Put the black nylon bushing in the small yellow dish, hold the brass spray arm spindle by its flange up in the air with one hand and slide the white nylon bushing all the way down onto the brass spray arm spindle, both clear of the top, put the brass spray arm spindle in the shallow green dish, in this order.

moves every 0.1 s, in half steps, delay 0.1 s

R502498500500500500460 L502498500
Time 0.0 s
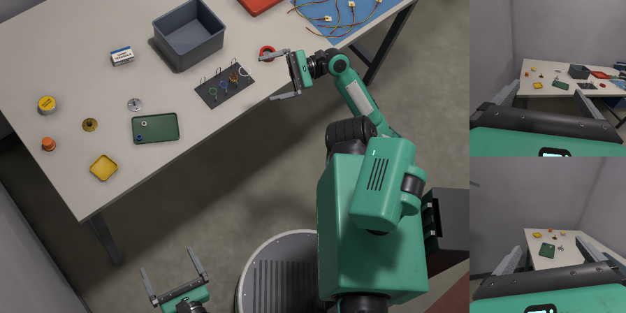C565 R544833469404508472471463588110e652889442 L479821333456514589590500544110e544877231

R489502498500502498460
R469510496499502494460
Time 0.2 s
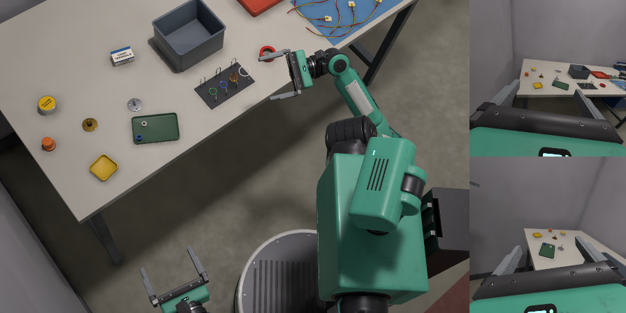C565 R543833469404508472471463588098e652889442 L479821333456514589590500544110e544877231

R442518495498504488460
R419524494497506484471
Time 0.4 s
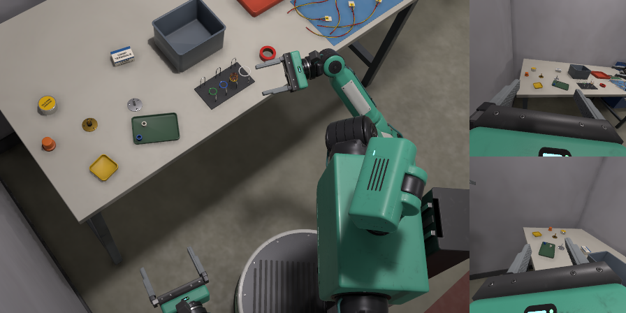C565 R538835469404511473471465589058e652888444 L479821333456514589590500544110e544877231

R407528492496508482500e464478585
R405530492496508480500e448478590
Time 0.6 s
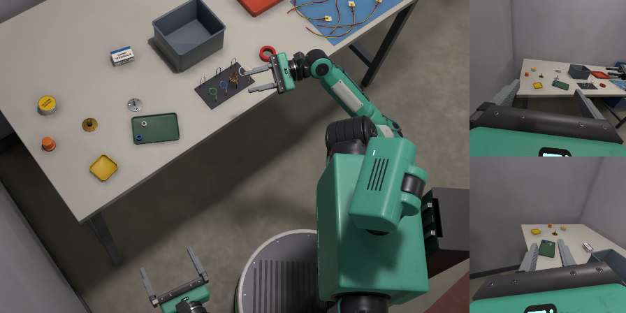C565 R528838468405517475471468590040e650886452 L479821333456514589590500544110e544877231

R403530493498508478500e437478592
R400530491498510480500e422476589
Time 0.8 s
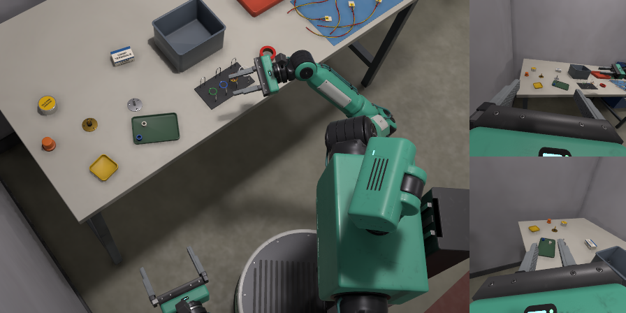C565 R517842467406524477471471591040e644884462 L479821333456514589590500544110e543877232

R402530491496510480500
R405530492496508480500e399484567
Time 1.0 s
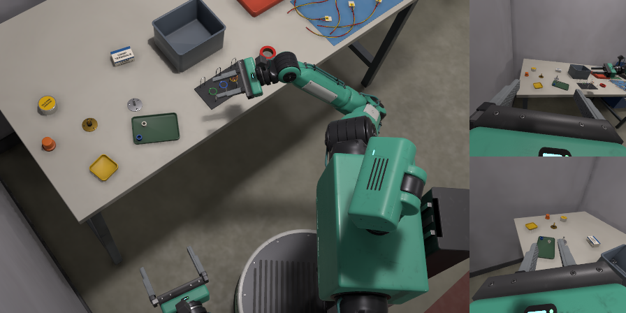C565 R506845466407531480472474593040e636881472 L479821333456514589590500544110e544877232

R403530493496508478500e375510537
R403530495496510478500e355536498
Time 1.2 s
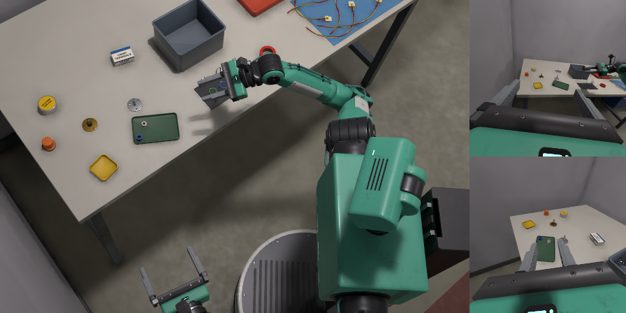C565 R495849466409538482473478594040e625880479 L479821333456514589590500545110e543877231

R403530495498510480500e349546471
R403530493496508480500e348546453
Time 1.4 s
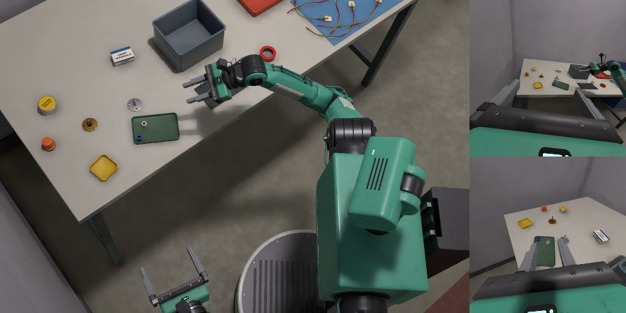C565 R484853465412545485475481595040e610883480 L479821333456514589590500545110e544877231

R402532491496508480500e348540434
R402532491496508480500e351530419
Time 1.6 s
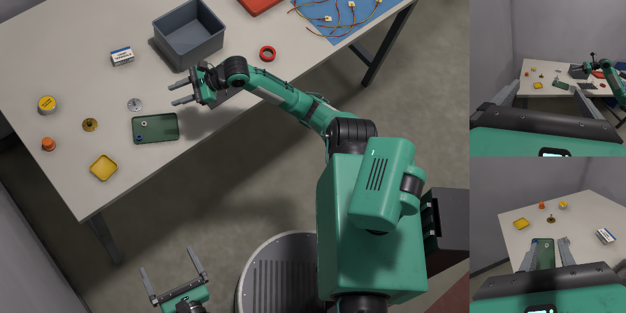C565 R473856464415551487476485596040e593888475 L479821333456514589590500545110e544877231

R402532491496508480500e358520412
R404534490496508478500e365508406
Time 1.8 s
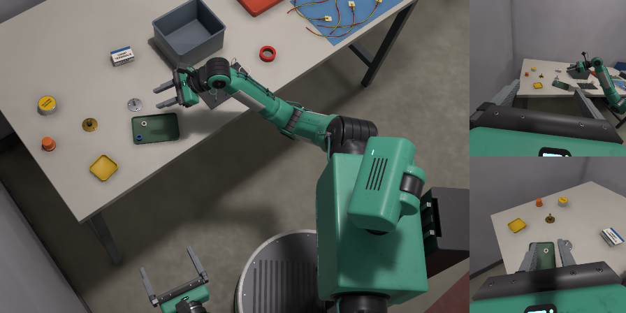C565 R462860464419557488478488597040e577892466 L479821333456514589590500545110e544877231

R406536490498510478500e372496401
R404536490498510480500e384482407
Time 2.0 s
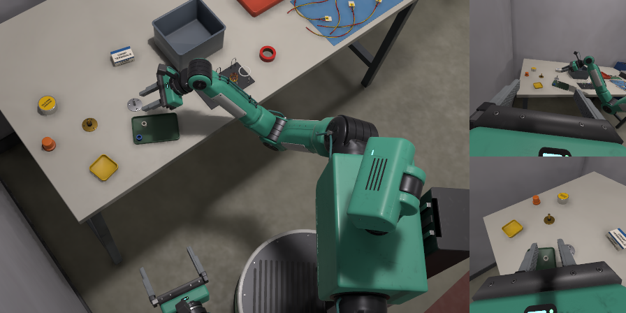C565 R451864463423563490480491597040e563893457 L479821333456514589590500545110e544877231

R404538488496508480500e399470432
R406540490496508480500e407460443
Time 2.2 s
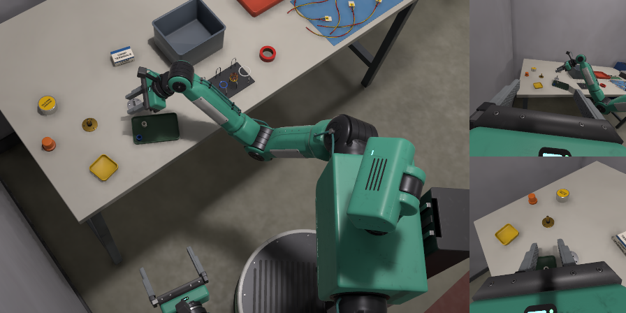C565 R440869462428569492482493598040e550891446 L479821333456514589590500545110e544877231

R409540492496508480500e416452458
R408538490496508480500e424442478
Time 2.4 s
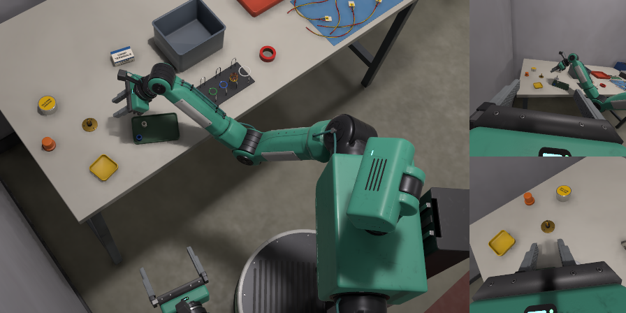C565 R429873461433574492484496599040e540887441 L479821333456514589590500545110e544877231

R419534492496508482500
R438528494497506486500
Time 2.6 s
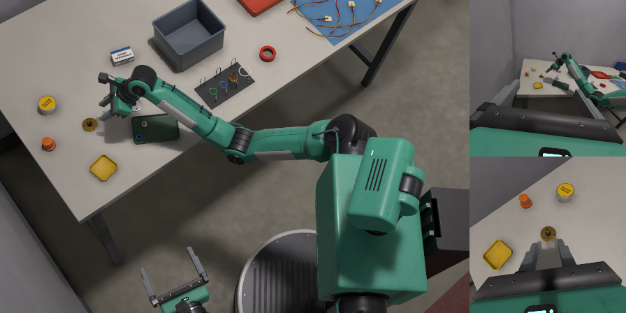C565 R419878460439579493487499599040e532881438 L479821333456514589590500545110e544877231

R460516496498504492500
R485504497
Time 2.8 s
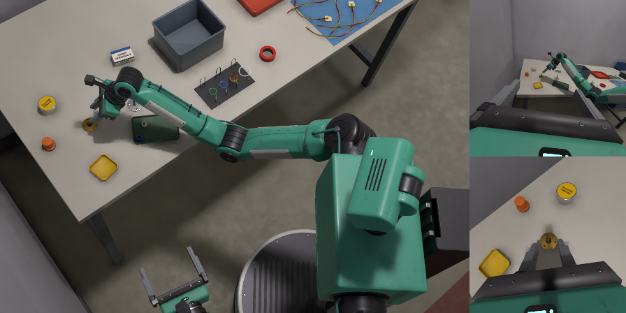C565 R413881459443582494489500599040e526875437 L479821333456514589590500544110e544877231

hold
hold
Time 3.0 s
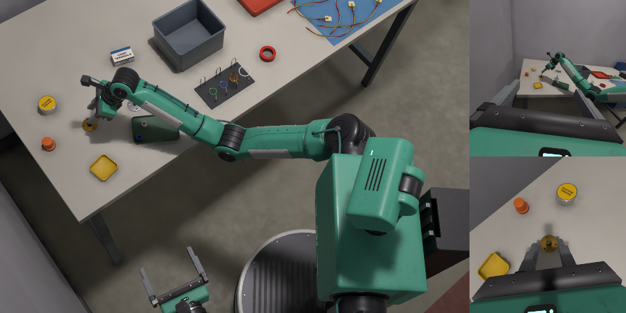C565 R412881459443582494490500599040e524873437 L479821333456514589590500544110e544877231

R502500500
hold
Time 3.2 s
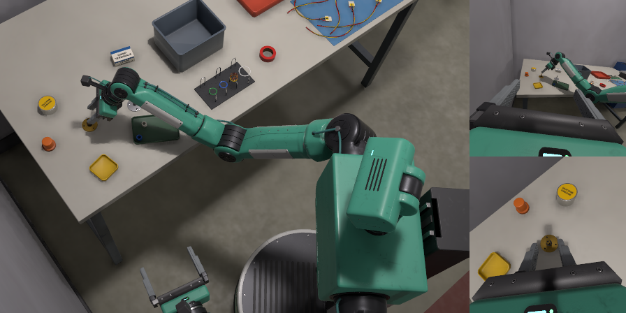C565 R412881459443582494490500599040e524874437 L479820333456514589590500544110e544877231

R500502500500500500490
R496514499
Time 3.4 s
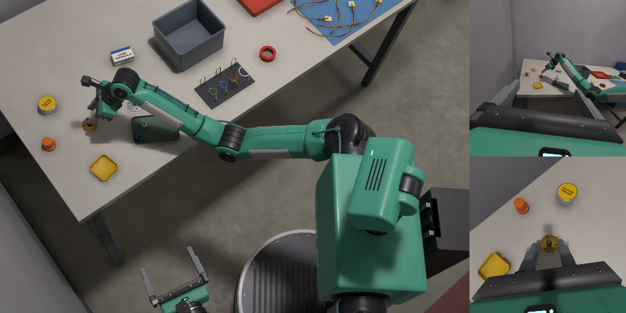C565 R412881459443582494490500599040e524874437 L479821333456514589590500544110e544877231

R489530498
R487542496500498500500
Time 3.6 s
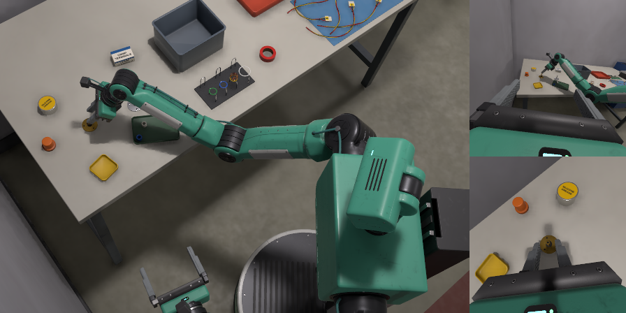C565 R411884459443582494489500599030e524874437 L479821333456514589590500544110e544877231

R487546496
R492536500500500498500
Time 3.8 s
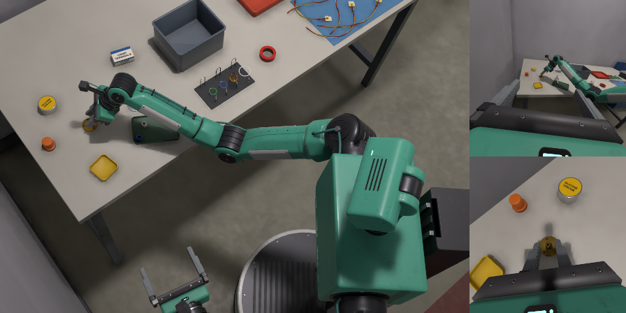C565 R409889459443582493489500599030e524874436 L479821333456514589590500544110e544877231

R496524501
R498510500
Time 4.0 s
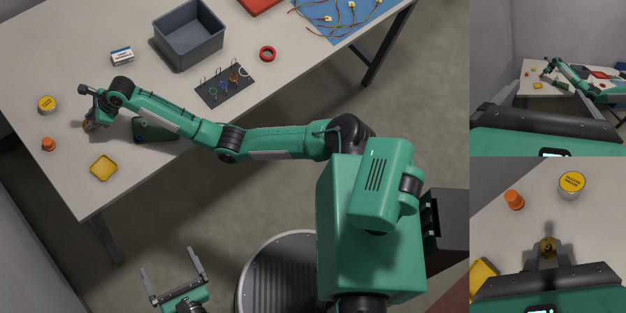C565 R408893459444583493489501599030e524874436 L479821333456514589590500544110e544877231

hold
hold
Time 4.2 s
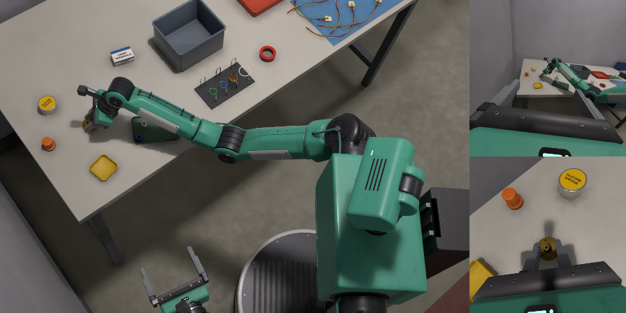C565 R407894459444583493489500599030e524874436 L479821333456514589590500544110e544877231

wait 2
R504496499
hold
R504496499
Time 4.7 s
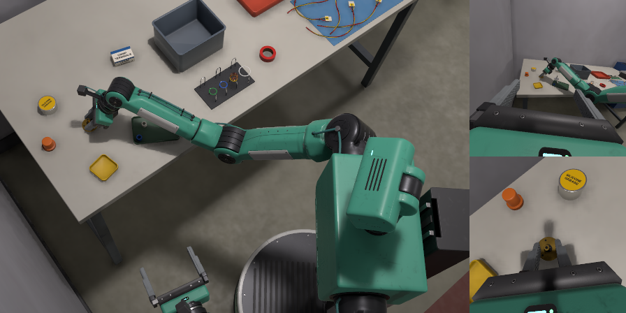C565 R408894459444583493489500599030e524874436 L479821333456514589590500544110e544877231

hold
hold
R502498500500500500470
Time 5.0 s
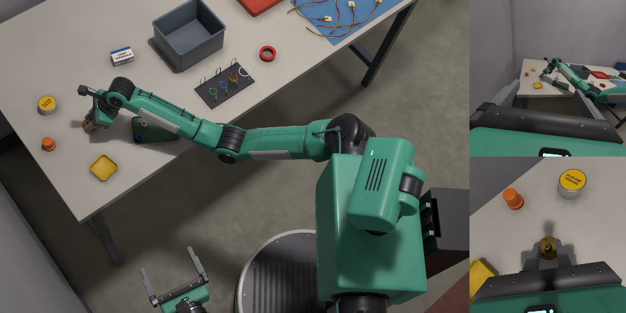C565 R408894459444583493489500599030e524874436 L479821333456514589590500544110e544877231

hold
hold
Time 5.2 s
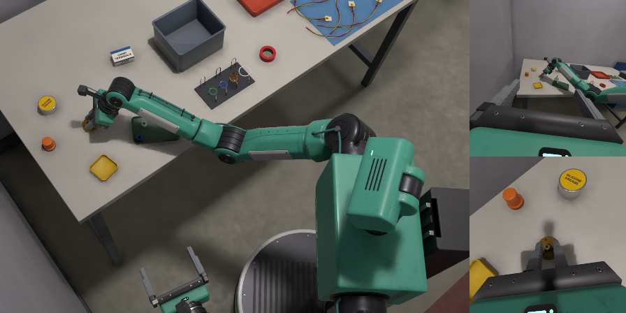C565 R408894459444583493489500599016e524874435 L479821333456514589590500544110e544877231

hold
hold
R502486500
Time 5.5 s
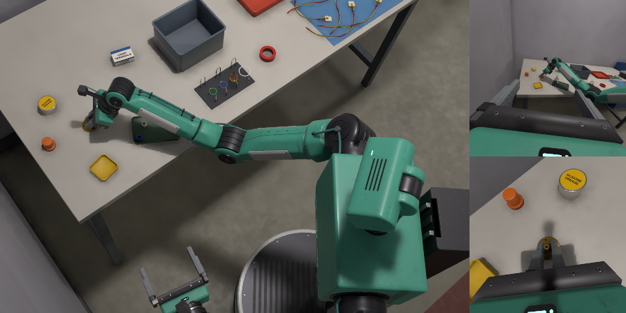C565 R408894458444583493489500599015e524874435 L479821333456514589590500544110e544877231

R502470500
R502456500
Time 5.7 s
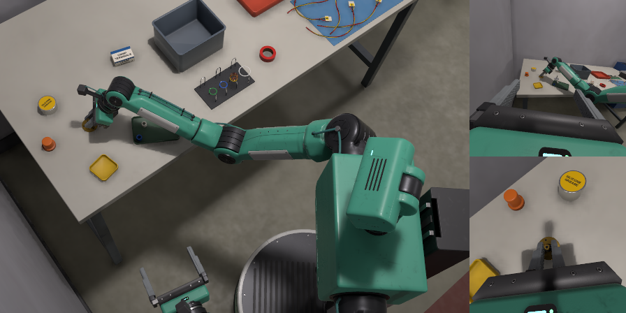C565 R408892458444583493489500599015e524874435 L479821333456514589590500544110e544877231

R502450500e489484508
R507454486500498500500e495492503
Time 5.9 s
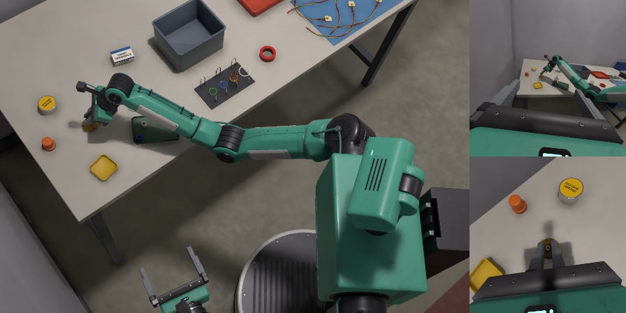C565 R408887458444583493489500599015e523872436 L479821333456514589590500544110e544877231

R517466464500494500500e502506489
R527482440500492500500e511520475
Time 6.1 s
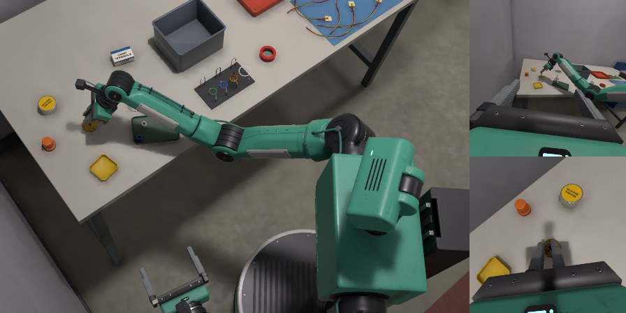C565 R409883456444582493488500599015e522872436 L479821333456514589590500544110e544877231

R533494422500490500500
R538502413500488500500
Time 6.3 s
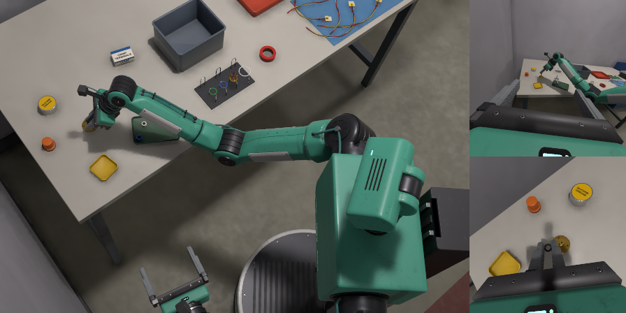C565 R412881449444582491484500599015e524874434 L479820333456514589590500544110e544877231

R539502411500488500500e519534443
R538506413500488500500e517530433
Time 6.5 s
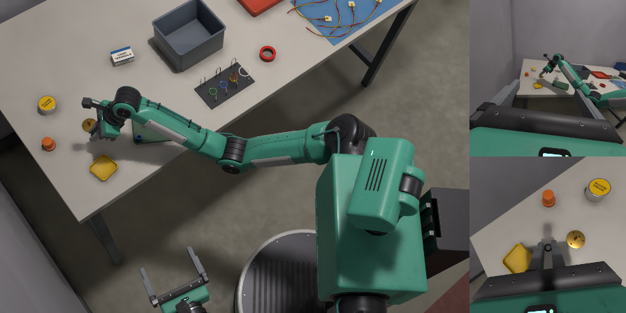C565 R415881441444582489481500598015e526879429 L479821333456514589590500544110e544877231

R538512413500488500500
R531528431500490500500
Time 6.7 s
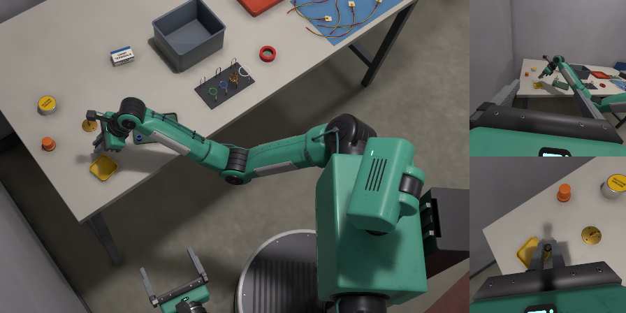C565 R420882429445582486475500597015e529882422 L479821333456514589590500544110e544877231

R520548457500492498500
R510550480500494498500
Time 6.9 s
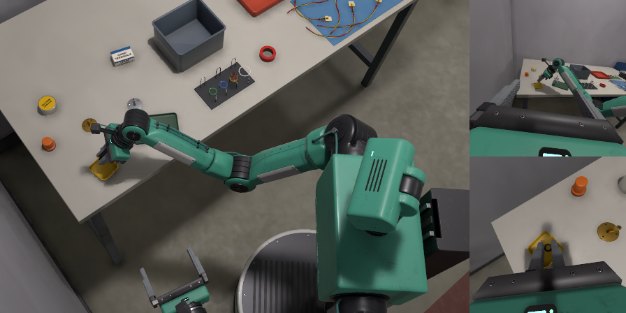C565 R423886422445582485472499596015e532886417 L479821332456514589590500544110e544877231

R505540493
R502522500
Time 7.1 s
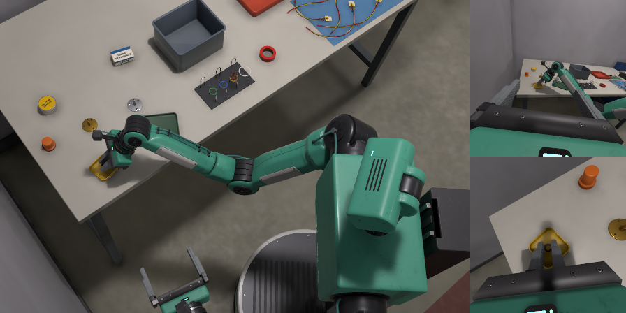C565 R424892420446583483470500595015e535888416 L479821333456514589590500544110e544877231

hold
hold
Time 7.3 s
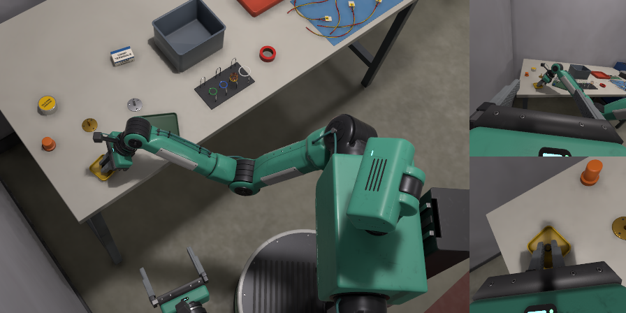C565 R424894420446583483470500595015e536889415 L479820333456514589590500544110e544877231

hold
R502500502500500500510
hold
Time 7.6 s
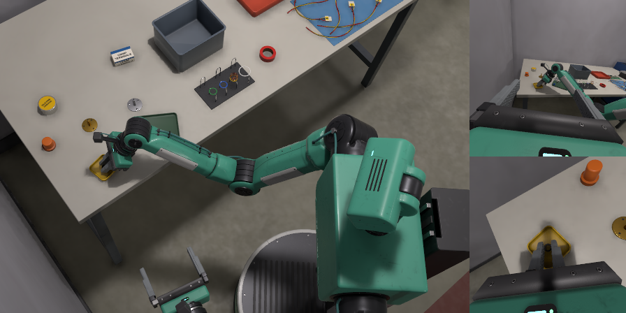C565 R424894420446583483470500595015e536889415 L479821333456514589590500544110e544877231

hold
hold
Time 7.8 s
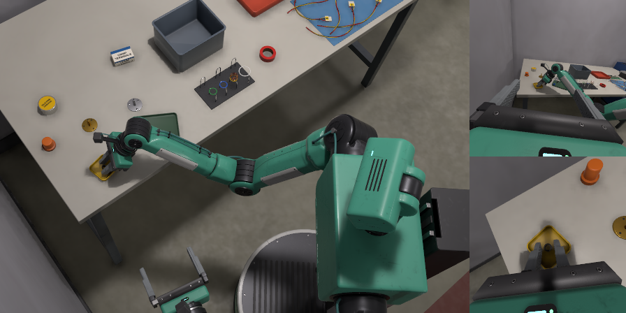C565 R424894420446583483470500595025e536889415 L479821333456514589590500544110e544877231

R502492502
R502468502500498502500
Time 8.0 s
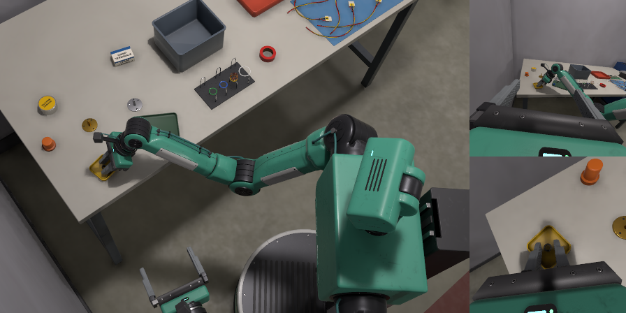C565 R424894420446583483470500595025e536889415 L479821333456514589590500544110e544877231

R508446509500496502500
R527446533500490500500e490490533
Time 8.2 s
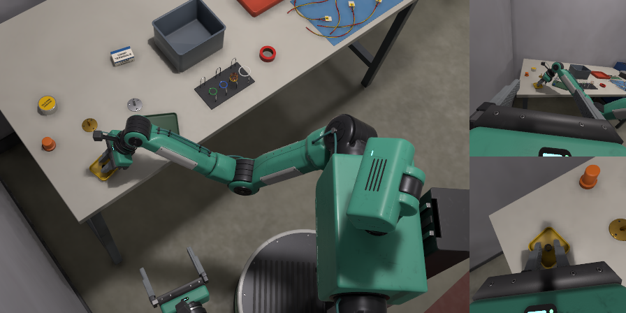C565 R424890421446582483469499595025e535888415 L479821333456514589590500544110e544877231

R547462560498484500500e504500552
R558480578498480500500e518508560
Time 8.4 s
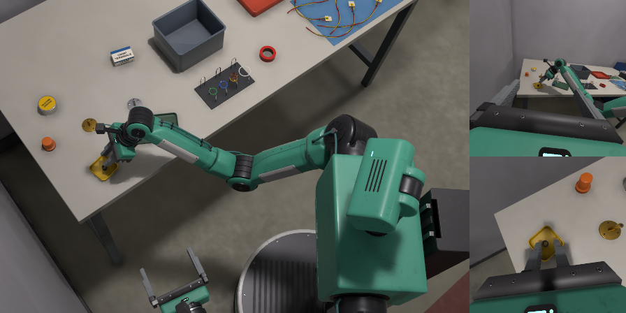C565 R428884425447582481465499594025e534887418 L479821332456514589590500544110e544877231

R563496583500480500511e526510558
R566502585500482500500e530510559
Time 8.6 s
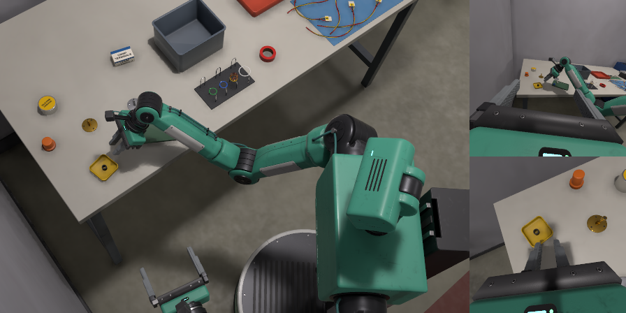C565 R434883434448582476458500591025e536889425 L479821333456514589590500544110e544877231

R565504583500482498500
R565504583500480498500
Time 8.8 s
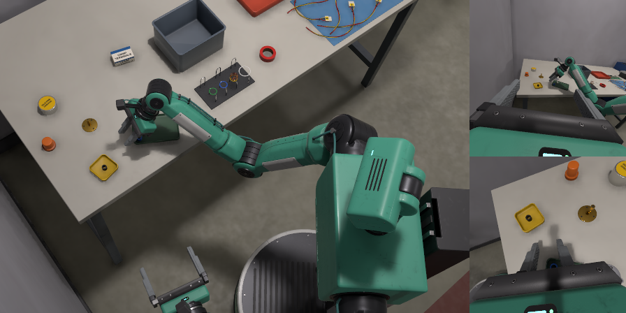C565 R441883444450582473452500588036e540890431 L479820333456514589590500544110e544877231

R560502578500482500500
R550502566500486500500
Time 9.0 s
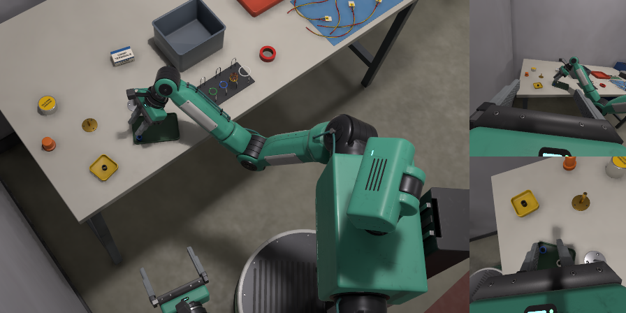C565 R448884453452582469445500584036e544891437 L479821333456514589590500544110e544877231

R538502549500488500500e526498550
R521500522e518496537
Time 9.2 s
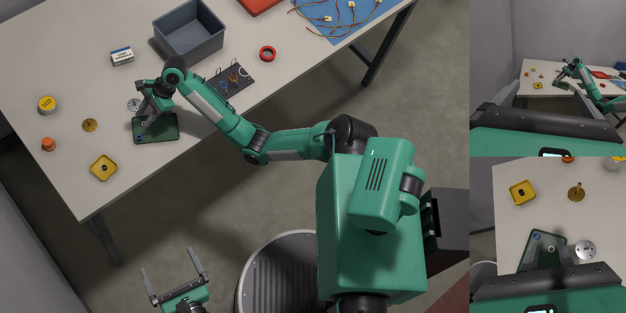C565 R453884459454582466441500581036e547891442 L479820333456514589590500544110e544877231

R507498507
hold
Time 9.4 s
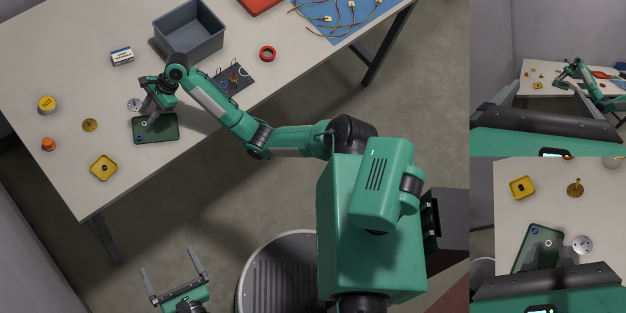C565 R455884461454582465440500580036e549891447 L479820333456514589590500544110e544877231

hold
R493518493500500500491
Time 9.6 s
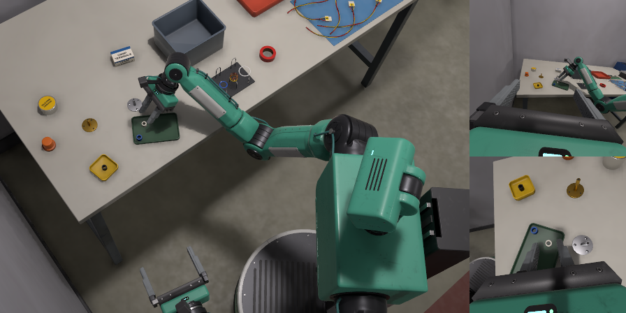C565 R455884461454582465440500580036e549891447 L479821333456514589590500544110e544877231

R487536486
R487538488
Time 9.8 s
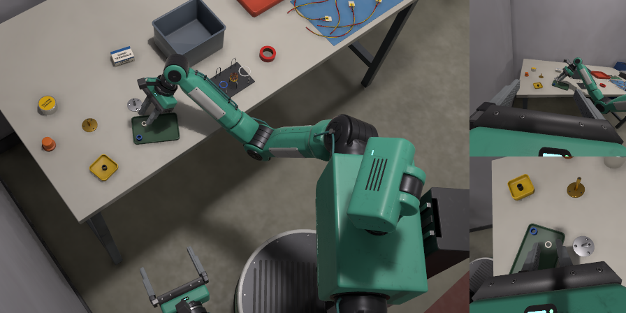C565 R453887460454582465440500580027e549891447 L479820333456514589590500544110e544877231

R493530493500502500500
R497516496
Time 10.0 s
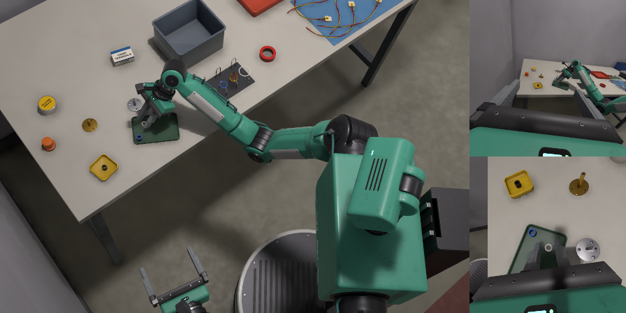C565 R452892459454582465440500580027e550892445 L479821333456514589590500544110e544877231

hold
R502498500
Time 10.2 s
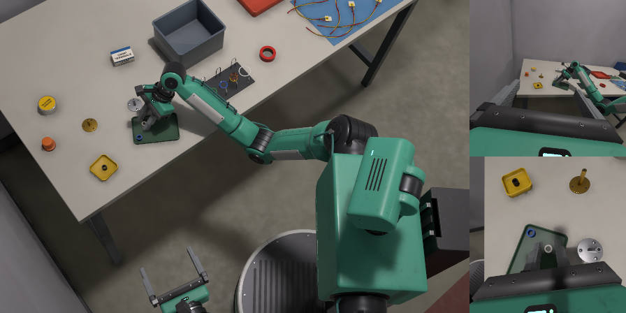C565 R452893459454582466440500580027e551893444 L479820333456514589590500544110e544877231

hold
R502498500500500500473
hold
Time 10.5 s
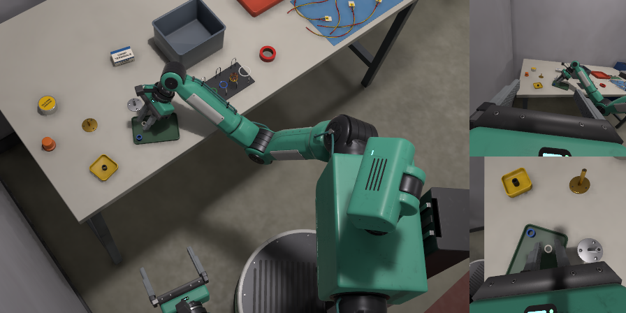C565 R452893459454582466440500580025e551893444 L479821333456514589590500544110e544877231

hold
hold
